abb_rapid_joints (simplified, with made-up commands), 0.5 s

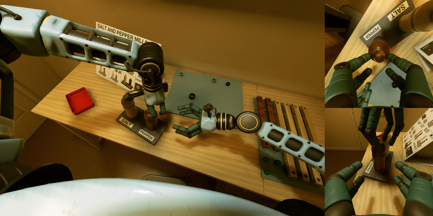R joints 29 64 -60 127 111 -28 29, 360 -29 158, 12 92 -38, 99 -13 0, 66, tips 19 -41 131, 19 41 131, -19 41 131, -19 -41 131. L joints 113 31 -114 117 -77 71 108, 383 73 180, 0 0 -100, 88 47 0, 31, tips 18 24 131, 19 -23 131, -19 -23 131, -19 23 131. Torso joints 782. Base. Camera 122 8 608, 53 7 -84, 13 -99 0
T_ROB_R: MoveAbsJ [29.4,64.3,-59.9,126.8,110.5,-28.3,28.8], v10, fine, tool0;
T_ROB_R: g_MoveTo 65.8;
T_ROB_R: Set_thumb [18.6,-41.1,130.9];
T_ROB_R: Set_index [18.6,40.9,131.3];
T_ROB_R: Set_middle [-18.6,40.9,131.3];
T_ROB_R: Set_ring [-18.6,-41.0,131.3];
T_ROB_L: MoveAbsJ [112.9,30.5,-114.3,117.1,-77.4,71.0,108.1], v10, fine, tool0;
T_ROB_L: g_MoveTo 31.1;
T_ROB_L: Set_thumb [18.3,24.0,130.8];
T_ROB_L: Set_index [18.6,-23.3,131.0];
T_ROB_L: Set_middle [-18.6,-23.2,131.2];
T_ROB_L: Set_ring [-18.6,23.1,131.2];
Set_torso [781.6];
Set_base [0.0,0.0,0.0];

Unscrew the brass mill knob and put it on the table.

T_ROB_R: MoveAbsJ [29.5,64.3,-59.9,126.9,110.5,-28.3,28.9], v10, fine, tool0;
T_ROB_R: g_MoveTo 65.9;
T_ROB_R: Set_thumb [18.6,-41.4,130.8];
T_ROB_R: Set_index [18.6,40.6,131.3];
T_ROB_R: Set_middle [-18.6,40.6,131.3];
T_ROB_R: Set_ring [-18.6,-40.7,131.3];
T_ROB_L: MoveAbsJ [110.9,33.1,-111.3,122.3,-80.2,73.1,41.3], v50, fine, tool0;
T_ROB_L: g_MoveTo 31.6;
T_ROB_L: Set_thumb [18.3,24.8,130.8];
T_ROB_L: Set_index [18.6,-23.4,130.9];
T_ROB_L: Set_middle [-18.6,-23.3,131.3];
T_ROB_L: Set_ring [-18.6,23.4,131.2];
Set_base [-0.1,0.2,0.0];
